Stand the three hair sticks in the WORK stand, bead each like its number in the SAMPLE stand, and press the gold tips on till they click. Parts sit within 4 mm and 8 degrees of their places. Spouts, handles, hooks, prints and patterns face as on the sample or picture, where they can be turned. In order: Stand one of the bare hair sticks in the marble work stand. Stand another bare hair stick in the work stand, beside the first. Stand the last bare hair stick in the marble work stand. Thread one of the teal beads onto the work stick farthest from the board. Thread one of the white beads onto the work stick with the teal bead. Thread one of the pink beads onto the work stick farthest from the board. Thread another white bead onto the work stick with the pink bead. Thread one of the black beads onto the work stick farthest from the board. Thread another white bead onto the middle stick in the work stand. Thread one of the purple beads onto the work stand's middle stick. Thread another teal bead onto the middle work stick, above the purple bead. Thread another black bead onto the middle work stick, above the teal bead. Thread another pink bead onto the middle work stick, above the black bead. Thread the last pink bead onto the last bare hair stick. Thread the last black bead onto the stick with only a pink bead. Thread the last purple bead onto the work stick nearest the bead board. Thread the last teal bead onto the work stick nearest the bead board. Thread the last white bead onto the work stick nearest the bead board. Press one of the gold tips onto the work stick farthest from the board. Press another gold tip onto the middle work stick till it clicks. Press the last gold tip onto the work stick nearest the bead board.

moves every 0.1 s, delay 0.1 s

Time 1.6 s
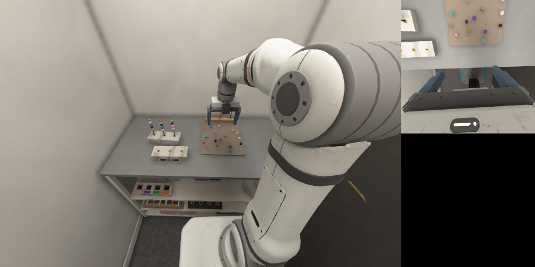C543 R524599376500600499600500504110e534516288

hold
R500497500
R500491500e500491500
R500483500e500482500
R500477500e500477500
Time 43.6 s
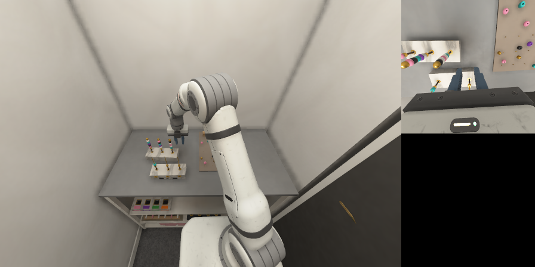C543 R472651394499600500600501504026e507538327

R543517531
R543517532
R543516532
R543516532
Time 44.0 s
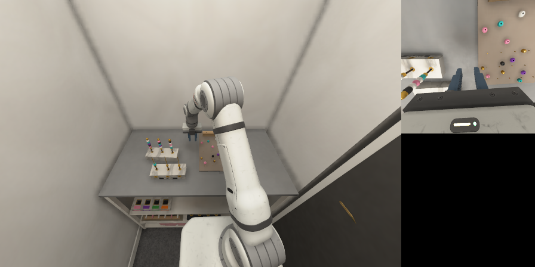C543 R490658408499600500600501504026e515544337

R543517531
R542517531
R542517531
R543517532500500499500
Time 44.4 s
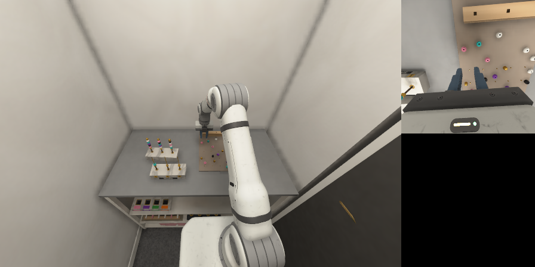C543 R508665421499600500600501504026e523553347

R542517531
R539518529
R534519525
R523520517
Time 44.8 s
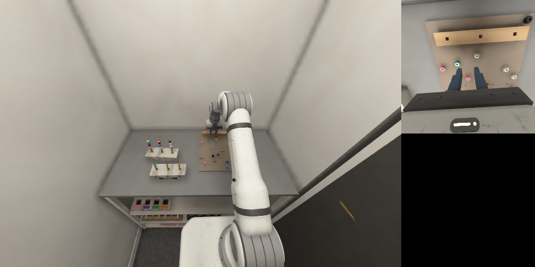C543 R525673434500600499600500504026e531564356

R512519508
R504511503
hold
hold
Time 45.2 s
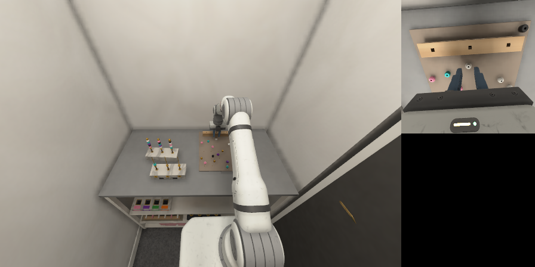C543 R528678436500600500600500504026e533569359

hold
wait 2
R500507499
R500515499
R500519499
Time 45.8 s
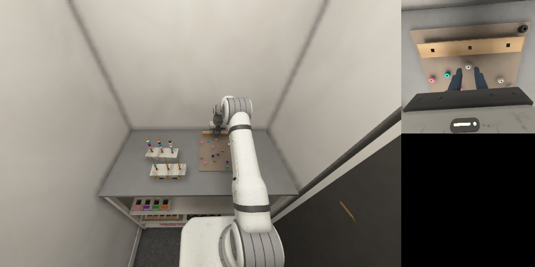C543 R528680436500600500600500504026e532570359

R500517500
R500513500
R500509500
R500505499
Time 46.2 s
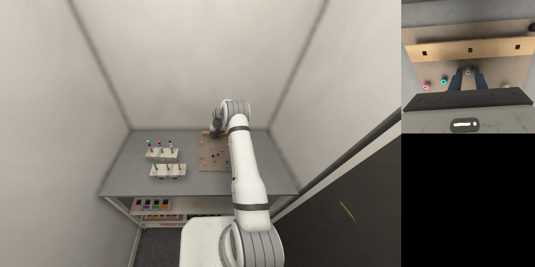C543 R528687436500600500600500504026e532574361

hold
hold
R500499500500500500489
hold
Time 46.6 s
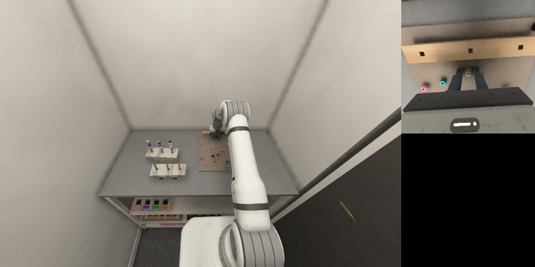C543 R528688436500600500600500504025e532574361

R500500500
hold
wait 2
R500486500
R499472499
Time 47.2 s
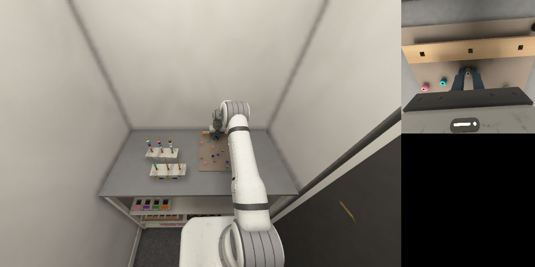C543 R528687436500600500600500504017e532573361

R494462495
R487461490
R475468481
R464477473
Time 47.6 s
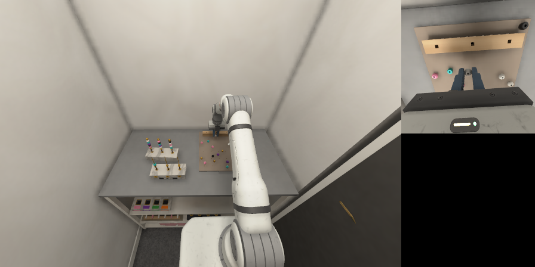C543 R524672433500600500600500503017e530561354

R458482469
R457482468
R457483468
R458483468
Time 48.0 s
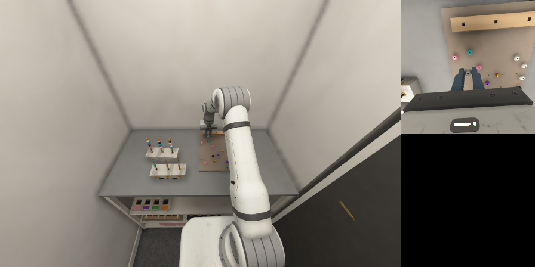C543 R507664420500600500600500503017e521550344

R458483468
R458483469
R458483469
R458483468
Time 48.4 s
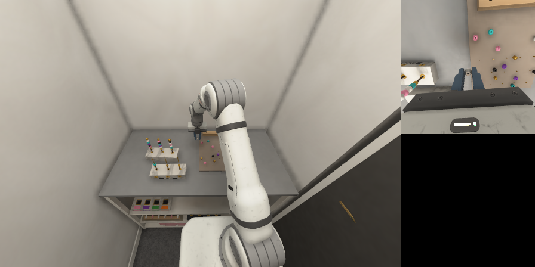C543 R489657406500600500600500504017e513542335

R457483468
R457483469
R458483469
R458484468
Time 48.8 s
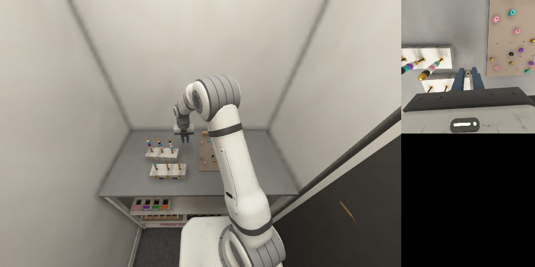C543 R471650393501600500600499503017e506537325

R458484468
R457484468
R457486468
R457488468
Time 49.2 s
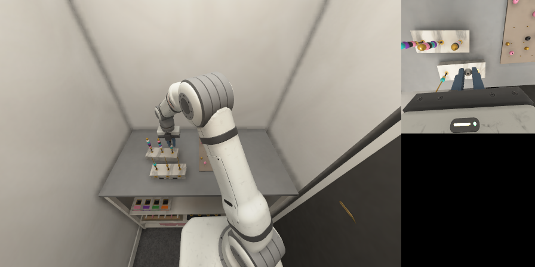C543 R453643379501600500600499504017e500534316

R458490469
R461493471
R470499478500500501500
R481504486
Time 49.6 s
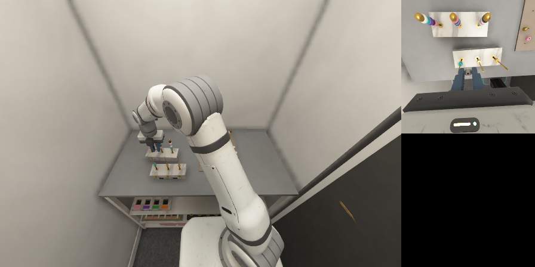C543 R436640366501600500600499504017e493534311

R492504493
R497502498
hold
hold
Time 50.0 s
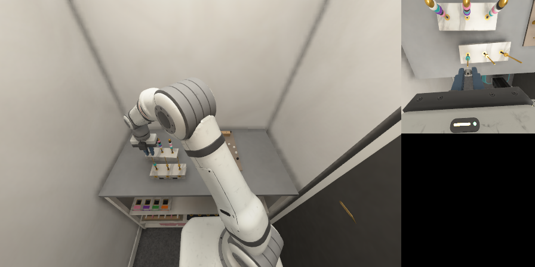C543 R433641363500600500600500504017e492535310

R501507500
R500513500
R500514500
R500510500
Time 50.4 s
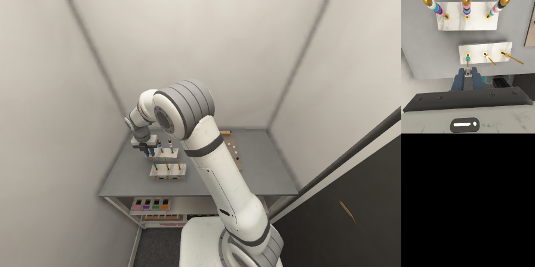C543 R433645364500600500600500504017e491536311

R500507500
R500507500
R500512500
R500517500
